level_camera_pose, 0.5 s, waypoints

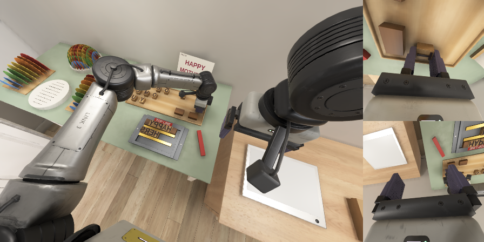R 146 249 94, 0 100 0, -93 0 36, 94. L 100 538 370, 0 100 0, 32 0 95, 31. Camera 568, 0 88 47, 100 0 0
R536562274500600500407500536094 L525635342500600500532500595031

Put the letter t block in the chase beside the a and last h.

L520624338500600500532500595025
